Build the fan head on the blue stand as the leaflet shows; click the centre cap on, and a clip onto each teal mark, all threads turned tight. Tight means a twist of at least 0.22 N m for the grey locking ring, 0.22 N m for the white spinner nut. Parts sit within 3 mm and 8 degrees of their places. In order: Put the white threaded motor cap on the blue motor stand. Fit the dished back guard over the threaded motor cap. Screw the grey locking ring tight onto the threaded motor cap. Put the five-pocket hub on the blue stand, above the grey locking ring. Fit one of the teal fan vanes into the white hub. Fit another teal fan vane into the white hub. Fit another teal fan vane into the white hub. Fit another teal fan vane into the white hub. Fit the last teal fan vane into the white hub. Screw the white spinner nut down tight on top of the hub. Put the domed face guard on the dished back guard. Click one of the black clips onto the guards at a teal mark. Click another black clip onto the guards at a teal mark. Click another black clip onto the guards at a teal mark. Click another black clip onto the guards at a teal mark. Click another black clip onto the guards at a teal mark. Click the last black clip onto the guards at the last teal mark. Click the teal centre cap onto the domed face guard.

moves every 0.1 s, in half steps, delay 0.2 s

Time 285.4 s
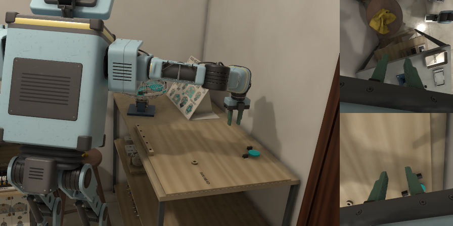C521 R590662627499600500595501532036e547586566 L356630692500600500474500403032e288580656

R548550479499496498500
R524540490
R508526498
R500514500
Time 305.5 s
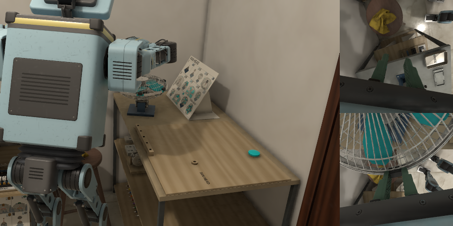C521 R439649700508600505551500414023e499585656 L356630692500600500474500403032e288580656

R501526497501500496500
R503526497
hold
hold
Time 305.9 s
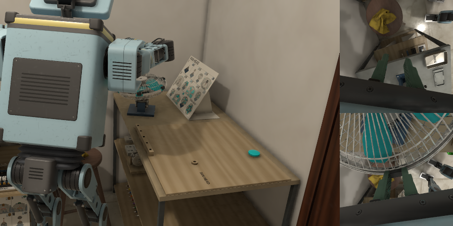C521 R438650701513599509551501414023e497584657 L356630692500600500474500403032e288580656

R503514497496500501500
R504502499495500504507
R507492502490500509500
R510480505488500516500
R513470507488500523500
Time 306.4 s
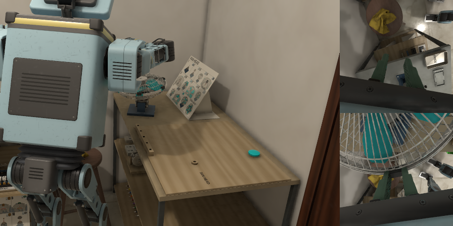C521 R439649701509599506551500414023e498585656 L356630692500600500474500403032e288580656

R513468507488500523500
R508478504492500513500
hold
hold
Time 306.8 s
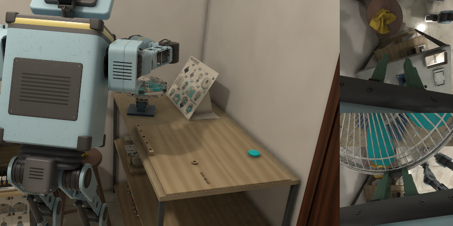C521 R441644702495600497551500414023e503585654 L356630692500600500474500403032e288580656

hold
R497508497503500495500
R494516495506500492500
R495514497504500492500
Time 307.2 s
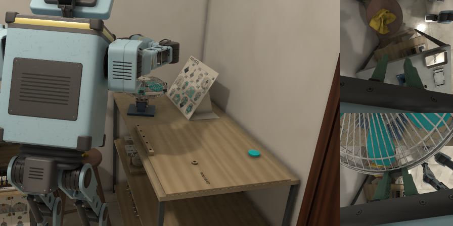C521 R441644702497600498551500414023e502585654 L356630692500600500474500403032e288580656

hold
R502500499
hold
R501500497
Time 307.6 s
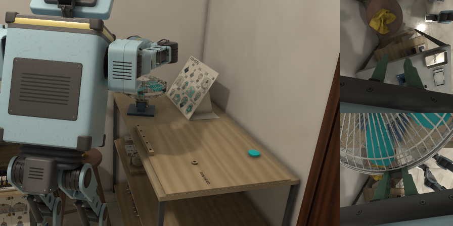C521 R440646702500600500551500414023e502585655 L356630692500600500474500403032e288580656

R501502497500500500510
R502502499500500500509
R500500500
hold
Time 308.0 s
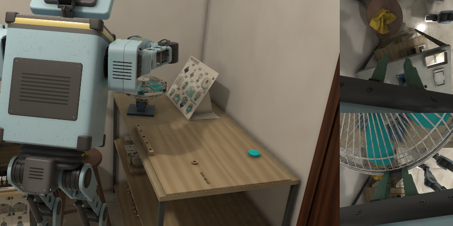C521 R441646701500600501551501414032e502585654 L356630692500600500474500403032e288580656

hold
R500500500
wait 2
R500478500
R502456499500500500536
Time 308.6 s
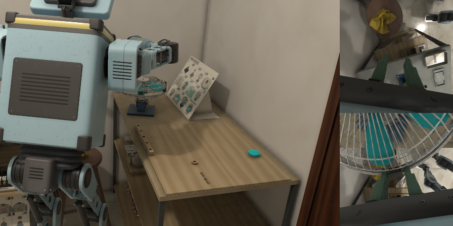C521 R440646701500600500551500414032e502585655 L356630692500600500474500403032e288580656

R509444495e509466495
R523448486
R551460469
R577476452
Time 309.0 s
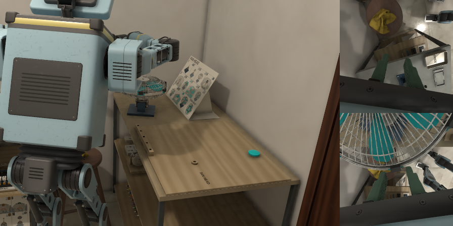C521 R442637700500600501551501414053e505579653 L356630692500600500474500403032e288580656

R593490443498502501500
R600496439e586498427
R602500438e583498417
R604500438e577502411
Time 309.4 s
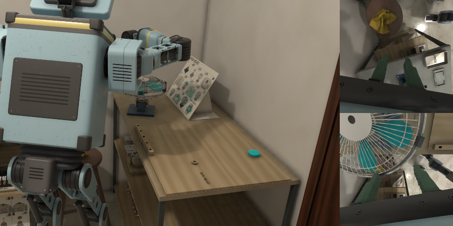C521 R459632690500600500550500413068e522578640 L356630692500600500474500403032e288580656

R606504437e570506404
R606506437e565508395
R602510438
R602514438
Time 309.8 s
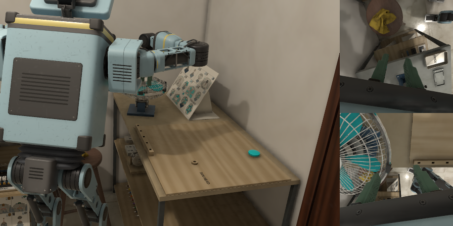C521 R482633677500600500550500413068e539579619 L356630692500600500474500403032e288580656

R602522436
R602522438
R600526439
R600526439500502500500
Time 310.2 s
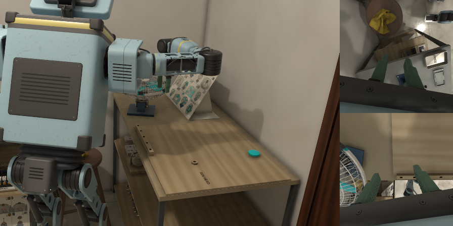C521 R508637661499600500550500413068e547583595 L356630692500600500474500403032e288580656

R600526439
R603524440
R601524441e495504418
R600526439e491508425
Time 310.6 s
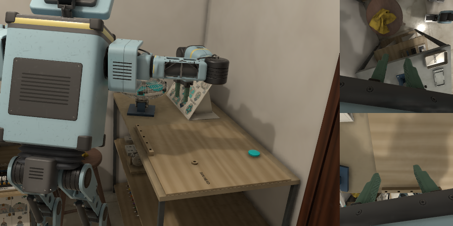C521 R527642650499600500550500413068e548584573 L356630692500600500474500403032e288580656

R602526438501502497500e486506431
R603526440e487500445
R600526439e487502454
R600524439e489500464
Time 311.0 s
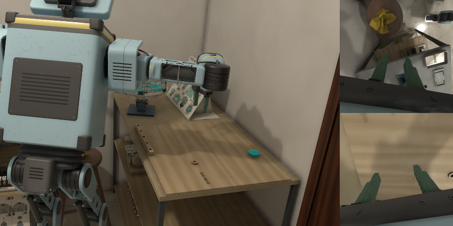C521 R552648635500600500549500413068e545585558 L356630692500600500474500403032e288580656

R601526441e492502475
R602526438e495504485
R603524440e498502492
R602528438e501500504
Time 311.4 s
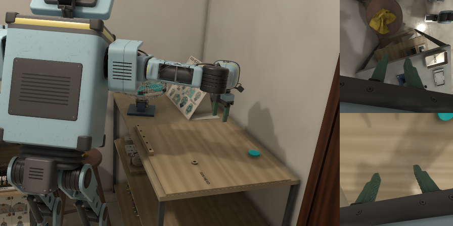C521 R572653623499600500549500413068e544585552 L356630692500600500474500403032e288580656

R601528441e504504513
R597530442e507506523
R583540451e510508532
R566548464
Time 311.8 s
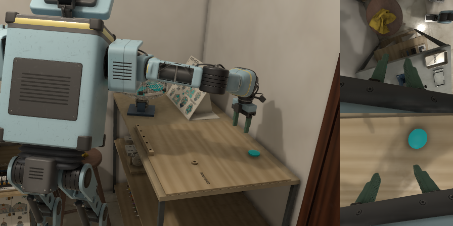C521 R594659610499600500549500413068e544586555 L356630692500600500474500403032e288580656

R540546481501502497500
R515536493
R502520499499500498500
hold
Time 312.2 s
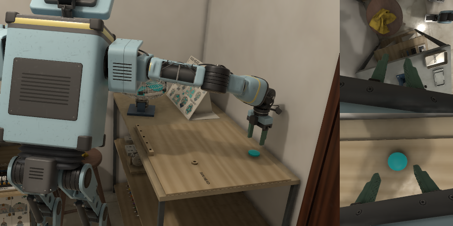C521 R606670603499600500548501412068e546587562 L356630692500600500474500403032e288580656

hold
hold
R500522500
R498542501
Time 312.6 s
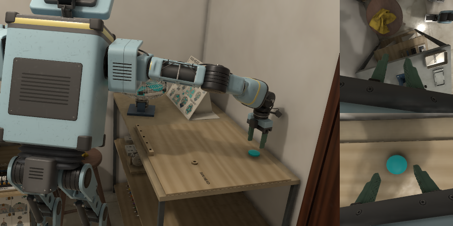C521 R606670603500600500549500413068e546587562 L356630692500600500474500403032e288580656

R500546500
R500542500
R500530500
R502518499
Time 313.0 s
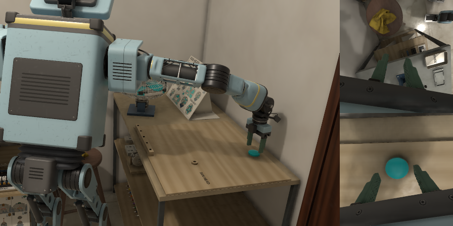C521 R606680603500600500549500413068e547588568 L356630692500600500474500403032e288580656

hold
hold
hold
R500500500500500500460
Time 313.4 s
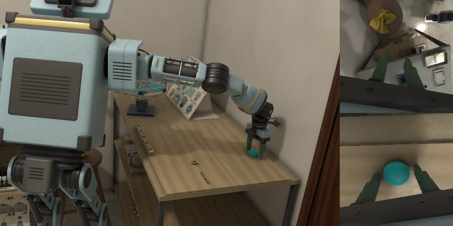C521 R606682603500600500549500413068e548589570 L356630692500600500474500403032e288580656

R500500500500500500460
R500500500500500500460
R500500500500500500460
R500500500500500500490
R500500500500500500490
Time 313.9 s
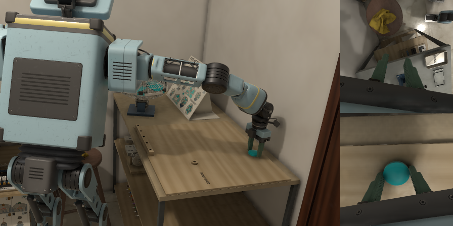C521 R606682603500600500549500413050e548589570 L356630692500600500474500403032e288580656

R500500500500500500490
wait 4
R498478501
R496452501e496488468 Le500498500
R487436511
R474432523
R454438546
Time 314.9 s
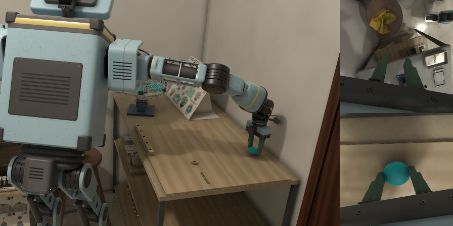C521 R605675603500600500548500413050e547586564 L356630692500600500474500403032e288580656

R433448565499498503500
R420458580
R413466584501498502500
R412468587e505506515
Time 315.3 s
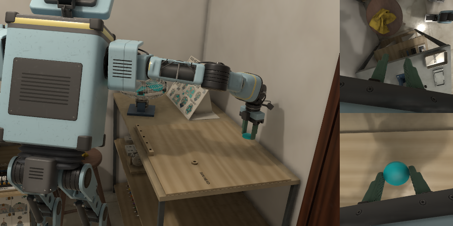C521 R594662614500600500549500413050e546584559 L356630692500600500474500403032e288580656

R412468587500498500500
R410468587500496500500
R411470585
R411470585499498503500
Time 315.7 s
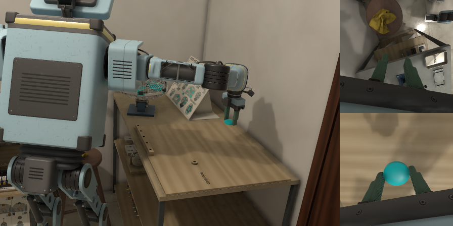C521 R575655633501600500550500414050e547584564 L356630692500600500474500403032e288580656

R411468585
R412468587501498502500
R412468587501496502500
R411468585
